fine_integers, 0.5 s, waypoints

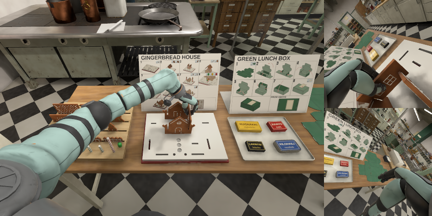R 395 -385 1277, -1 0 -100, 91 -42 -1, 81, tips 13 -10 103, 18 89 104, 3 90 105. L 571 100 966, 0 -2 -100, -35 94 -2, 1, tips 12 -33 104, 17 -47 105, 4 -47 105. Base. Camera 87 29 1484, 65 27 -71, 37 -93 -1
39546,-38531,127655,-26459,-16816,77,8060,1265,-1035,10330,1783,8899,10428,340,8963,10528,57121,9984,96566,5620,-30849,382,136,1224,-3282,10443,1725,-4661,10537,384,-4695,10533,0,0,0

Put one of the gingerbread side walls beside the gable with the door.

39530,-38523,127663,-26467,-16821,87,8060,1258,-1031,10331,1785,8896,10429,337,8961,10529,57071,9956,95233,5623,-30852,386,0,1253,-4388,10043,1723,-3904,10240,366,-4275,10337,-14,10,1
